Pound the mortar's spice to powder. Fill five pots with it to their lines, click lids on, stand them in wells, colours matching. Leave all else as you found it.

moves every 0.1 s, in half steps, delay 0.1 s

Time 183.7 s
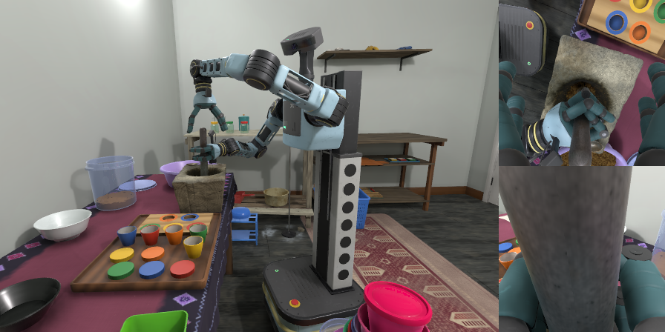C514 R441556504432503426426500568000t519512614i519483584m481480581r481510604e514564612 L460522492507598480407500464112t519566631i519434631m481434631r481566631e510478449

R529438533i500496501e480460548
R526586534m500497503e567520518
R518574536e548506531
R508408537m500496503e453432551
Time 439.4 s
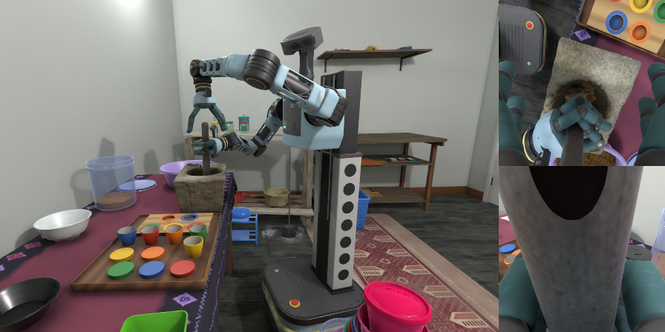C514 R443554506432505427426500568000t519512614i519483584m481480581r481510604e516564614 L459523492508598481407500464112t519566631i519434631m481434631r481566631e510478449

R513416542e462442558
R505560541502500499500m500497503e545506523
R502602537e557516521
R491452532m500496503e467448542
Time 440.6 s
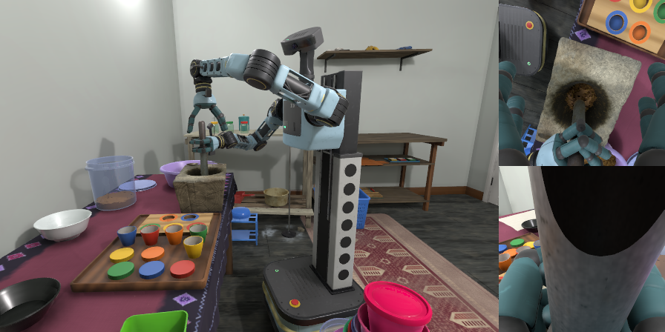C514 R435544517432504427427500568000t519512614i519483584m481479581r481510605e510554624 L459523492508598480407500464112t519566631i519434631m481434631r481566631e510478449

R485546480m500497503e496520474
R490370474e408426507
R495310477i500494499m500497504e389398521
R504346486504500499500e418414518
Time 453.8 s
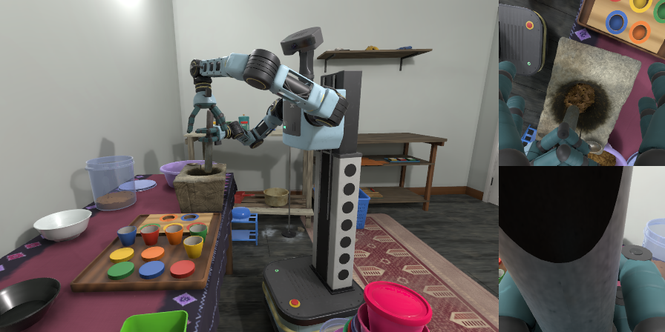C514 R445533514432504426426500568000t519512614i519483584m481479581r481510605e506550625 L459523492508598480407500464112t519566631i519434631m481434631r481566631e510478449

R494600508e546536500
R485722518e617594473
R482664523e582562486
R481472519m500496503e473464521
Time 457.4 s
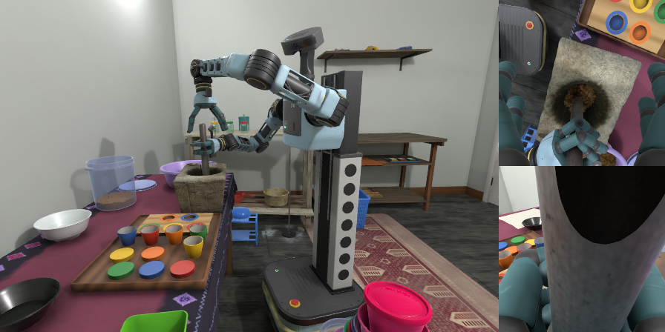C514 R436545517432504427427500568000t519512614i519483584m481479581r481509606e511555623 L459523492508598480407500464112t519566631i519434631m481434631r481566631e510478449

R482456476m500498504e446470490
R493378471m500498505e416440502
R492468469i500494499e466494479
R495632470i500494500m500499506e544566442
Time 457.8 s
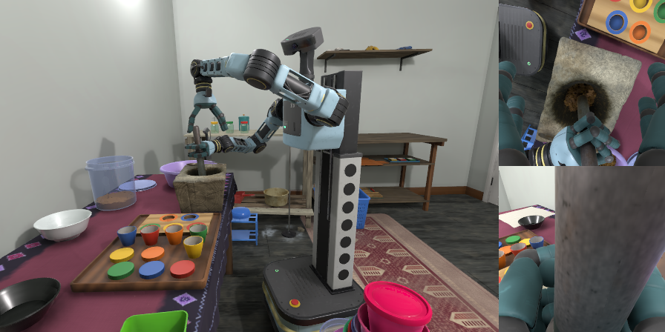C514 R432543514432504427427500568000t519512614i519483584m481479581r481509605e506554620 L459523492508598480407500464112t519566631i519434631m481434631r481566631e510478449

R502602468i500495501e531554454
R512414467i500496501r500509488e448468487
R522400465i500494499e443462499
R524546463m500499506r500509488e526534464
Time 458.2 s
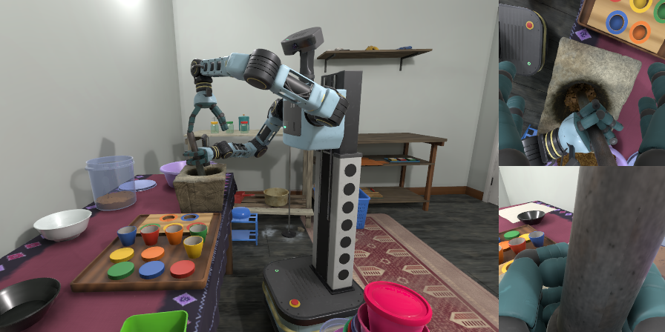C514 R431549509432505427426500568000t519512614i519483584m481480581r481510605e505557614 L460523492508598480407500464112t519566631i519434631m481434631r481566631e510477449

R536588469e545546469
R542434480i500495501m500498505e475484500
R546410492i500494499m500498505r500508488e466470519
R542554495r500508488e549530495
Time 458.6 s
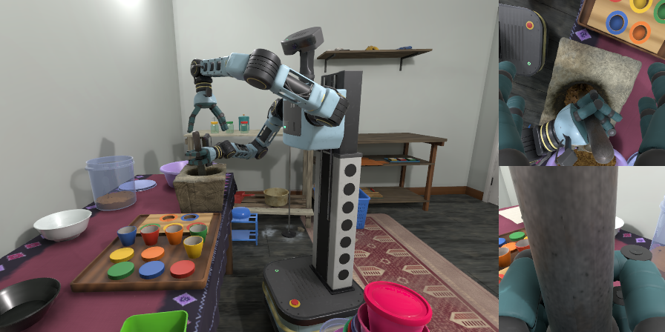C514 R436548504432505427427500568000t519512614i519483584m481480581r481511604e506560612 L460523492507598480407500464112t519566631i519434631m481434631r481566631e510477449

R545590504m500497504e564536504
R541432516i500495501m500497503e481472531
R536326520i500496501e415422544
R525332513502498499500m500496502e414426534
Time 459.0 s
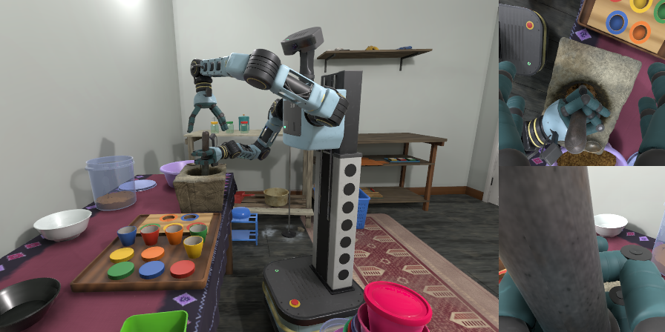C514 R442548505432505427427500568000t519512614i519483584m481480581r481511604e509560614 L460523492507598481407500464112t519566631i519434631m481434631r481566631e510478449

R521416506m500495501e451456518
Re480478509
Rm500495500e487488504
Rm500495500e489490504
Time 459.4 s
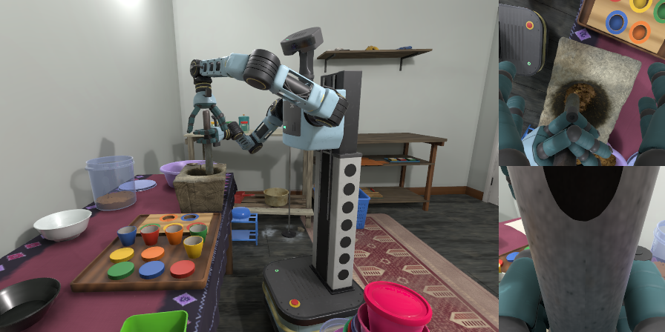C514 R444533507433505426426500568000t519512614i519483584m481480581r481510604e504556616 L460523492507598480407500464112t519566631i519434631m481434631r481566631e510478449

Re489490504
Re489490504
R504526501m500495500e508504506
R506646511503502497500e583552503
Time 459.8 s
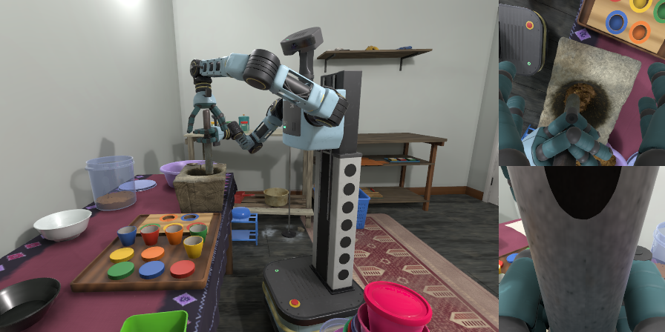C514 R444533507433504426426500567000t519512614i519483584m481479581r481510604e504556616 L460523492508598480407500464112t519566631i519434631m481434631r481566631e510477449

R513722521e633576495
R514578531505500496500m500495501e550510530
R514414537e455434555
R500470538e480460548
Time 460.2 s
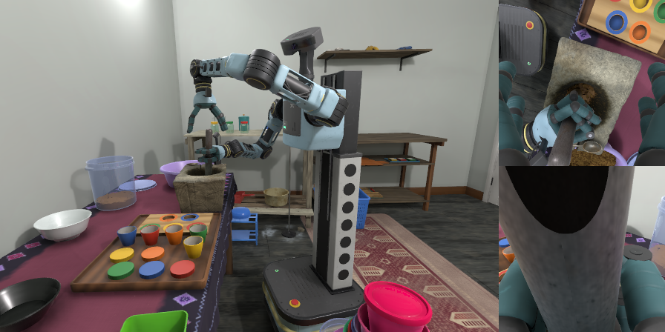C514 R445553510432504427427500568000t519512614i519483584m481479581r481510605e516561619 L460522492507598481407500464112t519566631i519434631m481434631r481566631e510477449

R495608537m500496502e554518510
R486566530e521498520
R482396523m500496503r500509488e427422542
R471424522m500497503r500509488e436436537
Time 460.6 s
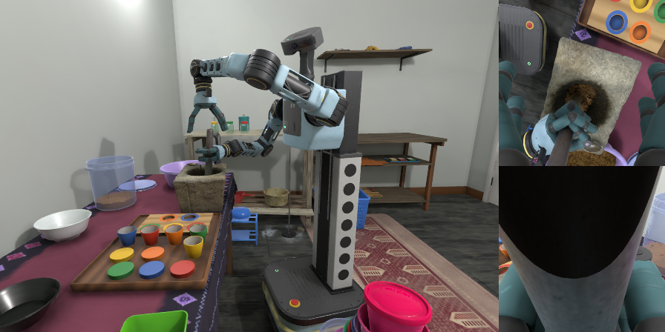C514 R443555515432505426426500568000t519512614i519483584m481479582r481509606e516559623 L460522492507598481407500464112t519566631i519434631m481434631r481566631e510478449

R466578517e516516491
R473600509m500498504e520524485
R475446495m500498505e444456508
R477394486i500495500e418438512
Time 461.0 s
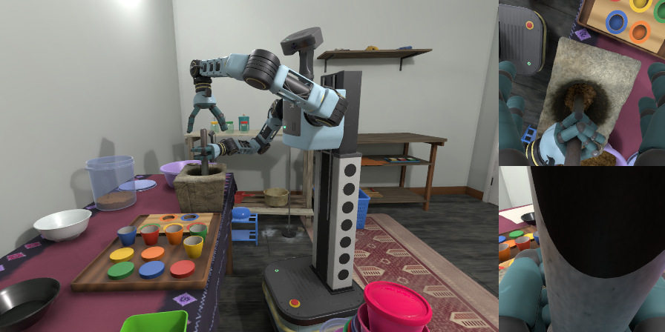C514 R437555518433504426426500567000t519512614i519483584m481479582r481509606e514557623 L460522492507598480407500464112t519566631i519434631m481434631r481566631e510477449

R468528479i500494499m500499505e486516469
R479604473e520550452
R490476468i500495501m500499506e463490476
R502402461e428454492
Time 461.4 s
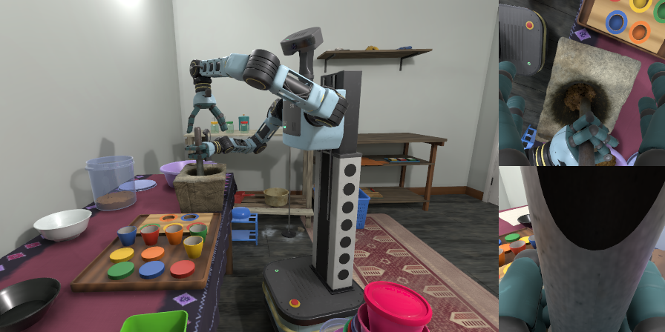C514 R431555514432505426426500568000t519512614i519483584m481480581r481510605e510559618 L460523492507598480407500464112t519566631i519434631m481434631r481566631e510478449

R501520458i500494499m500498505r500509488e490518463
R512598458e528550451
R520476464i500495501e477496480
R533402471i500494499e450462501
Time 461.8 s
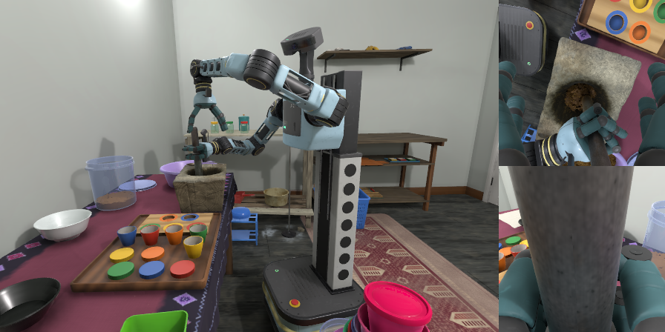C514 R431556508432505427426500568000t519512614i519483584m481480581r481510604e508561613 L460523492507598480407500464112t519566631i519434631m481434631r481566631e510478449

R535520472m500498505r500508488e517520482
R544598480e558550477
R544472492501500497500i500495501e497496505
R547396504502500499500i500494500m500498504e462460527
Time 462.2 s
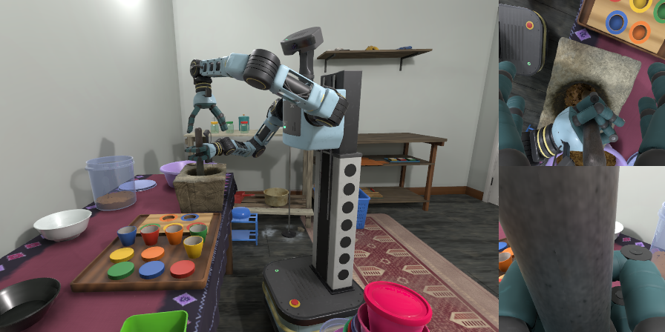C514 R437556504432505427426500568000t519512614i519483584m481480581r481511604e510563611 L460523492507598480407500464112t519566631i519434631m481434631r481566631e510478449

R541516510i500494499m500498505r500508488e534510514
R543598516i500495501e573534510
R533474525m500497504e501480535
R529396533i500496501m500497503e456442554
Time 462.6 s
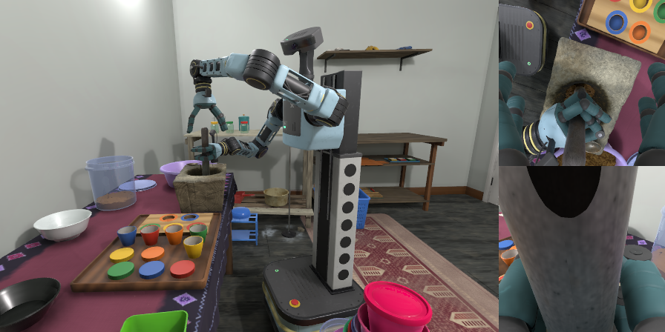C514 R443555505432505426426500568000t519512614i519483584m481480581r481511604e515563614 L460523492508598480407500464112t519566631i519434631m481434631r481566631e510477449

R518510536e520488538
R514608537m500496503e570522522
R503498537m500496502e500472540
R497384537e436420554
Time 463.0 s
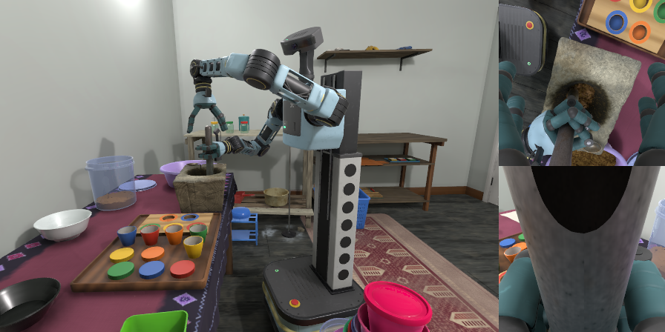C514 R445555511433504426426500567000t519512614i519483584m481480581r481510604e518561619 L460523492508598480407500464112t519566631i519434631m481434631r481566631e510478449

R480480536m500496502r500509488e482466535
R479612532e551526496
R478554522e511500509
R478390511e419416535
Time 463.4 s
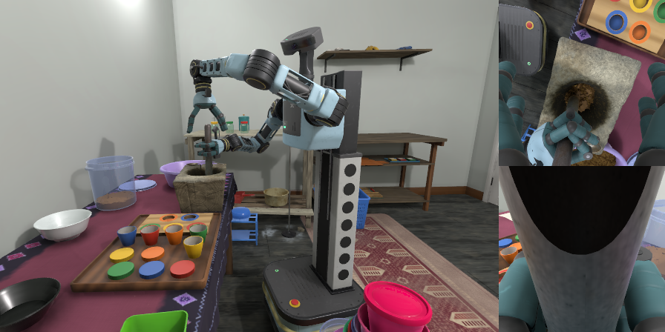C514 R441555516433504426426500568000t519512614i519483584m481479581r481510605e517559623 L460523492508598480407500464112t519566631i519434631m481434631r481566631e510477449

R468428506m500496503r500509488e430440525
R463580502m500497503e514530472
R471596495e521542468
R478436484e447468492
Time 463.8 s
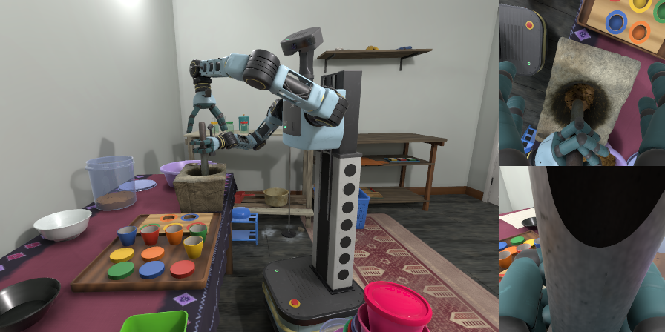C514 R435553517433504426426500568000t519512614i519483584m481479581r481510605e514558621 L459523492508598480407500464112t519566631i519434631m481434631r481566631e510478449

R484404476i500495501m500497504e430456497
R477544468i500494499e498530454
R490600463e523552446
R502456461i500495501e460486475
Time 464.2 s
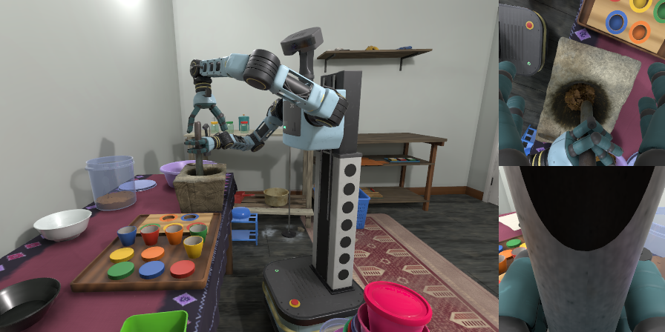C514 R431552513432505427426500568000t519512614i519483584m481479581r481510605e510560616 L459523492508598480407500464112t519566631i519434631m481434631r481566631e510478449

R517404461i500494500m500498504r500509488e440464490
R518536458i500494499m500498505e511530461
R528594464e540550460
R533454473i500495501e478490490
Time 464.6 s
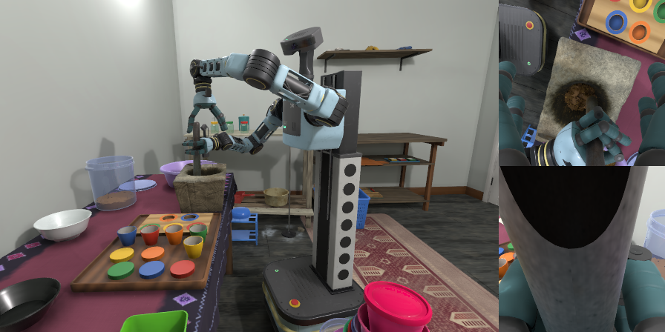C514 R432552507432505427427500568000t519512614i519483584m481480581r481510605e509562611 L460523492507598480407500464112t519566631i519434631m481434631r481566631e510478449

R537328484i500494499e419430516
R529328491m500498505r500508488e419430518
R522406497e451452512
Ri500495501e477476507
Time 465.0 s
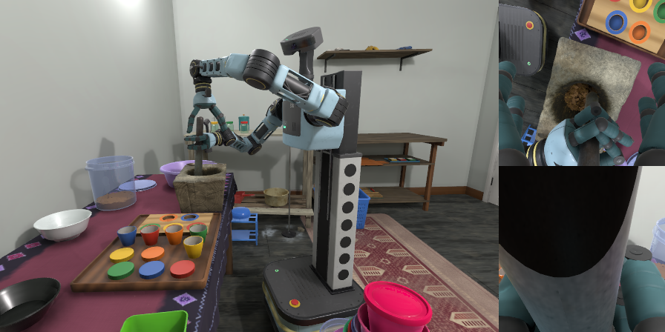C514 R436535504432505427427500568000t519512614i519483584m481480581r481510605e500554613 L459523492508598480407500464112t519566631i519434631m481434631r481566631e510478449

Ri500496501
hold
hold
R513632496503500497500m500497504e568558491
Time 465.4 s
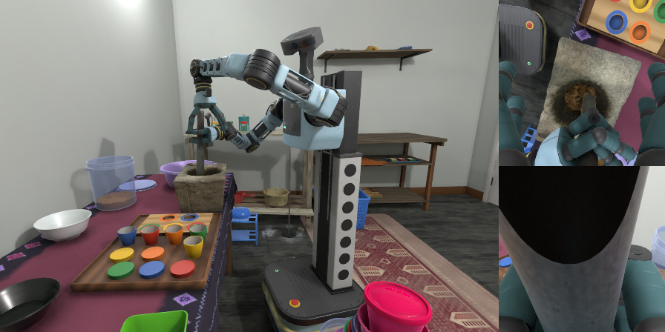C514 R437533504432504427426500568000t519512614i519483584m481480581r481510605e500554613 L459523492508598480407500464112t519566631i519434631m481434631r481566631e510478449

R527728493e627600472
R539614502m500497503e570550501
R548428512e474466531
R542466520e495476537
